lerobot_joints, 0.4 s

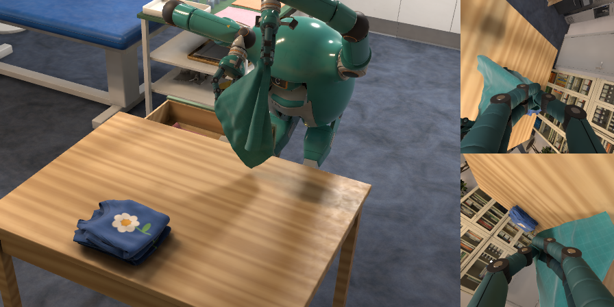R joints 151 62 -88 118 60 -81 -39, 603 -55 1002, 85 5 -53, -38 74 -55, 0, tips 0 -5 146, 12 1 147, -12 4 148. L joints 167 47 -86 67 -98 102 69, 631 110 1179, 66 25 -71, 66 25 70, 0, tips 0 3 145, 12 -3 147, -12 -4 148. Torso joints 271. Base. Camera 2224 766 1978, -75 -36 -55, -45 89 2
{"right_j1.pos": 151.3, "right_j2.pos": 61.5, "right_j3.pos": -88.3, "right_j4.pos": 118.4, "right_j5.pos": 60.3, "right_j6.pos": -81.3, "right_j7.pos": -39.5, "right_grip.pos": 0, "right_thumb_x.pos": 0.0, "right_thumb_y.pos": -4.8, "right_thumb_z.pos": 145.8, "right_index_x.pos": 11.5, "right_index_y.pos": 0.6, "right_index_z.pos": 146.9, "right_middle_x.pos": -11.5, "right_middle_y.pos": 4.2, "right_middle_z.pos": 147.5, "left_j1.pos": 166.8, "left_j2.pos": 47.0, "left_j3.pos": -86.5, "left_j4.pos": 67.4, "left_j5.pos": -97.6, "left_j6.pos": 102.2, "left_j7.pos": 68.7, "left_grip.pos": 0, "left_thumb_x.pos": 0.0, "left_thumb_y.pos": 2.5, "left_thumb_z.pos": 144.8, "left_index_x.pos": 11.5, "left_index_y.pos": -3.1, "left_index_z.pos": 146.9, "left_middle_x.pos": -11.5, "left_middle_y.pos": -4.0, "left_middle_z.pos": 147.5, "t1.pos": 270.8, "forward.pos": 0.0, "left.pos": 0.0, "turn_left.pos": 0.0}

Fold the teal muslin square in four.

{"right_j1.pos": 151.1, "right_j2.pos": 66.9, "right_j3.pos": -83.4, "right_j4.pos": 116.7, "right_j5.pos": 67.2, "right_j6.pos": -80.2, "right_j7.pos": -59.9, "right_grip.pos": 0, "right_thumb_x.pos": 0.0, "right_thumb_y.pos": 11.5, "right_thumb_z.pos": 136.9, "right_index_x.pos": 11.5, "right_index_y.pos": -12.1, "right_index_z.pos": 140.2, "right_middle_x.pos": -11.5, "right_middle_y.pos": -10.9, "right_middle_z.pos": 140.0, "left_j1.pos": 166.8, "left_j2.pos": 50.3, "left_j3.pos": -87.2, "left_j4.pos": 74.4, "left_j5.pos": -97.7, "left_j6.pos": 103.6, "left_j7.pos": 68.3, "left_grip.pos": 0, "left_thumb_x.pos": 0.0, "left_thumb_y.pos": -13.7, "left_thumb_z.pos": 135.7, "left_index_x.pos": 11.5, "left_index_y.pos": 10.5, "left_index_z.pos": 139.7, "left_middle_x.pos": -11.5, "left_middle_y.pos": 11.7, "left_middle_z.pos": 139.9, "t1.pos": 270.7, "forward.pos": 0.0, "left.pos": 0.0, "turn_left.pos": 0.0}
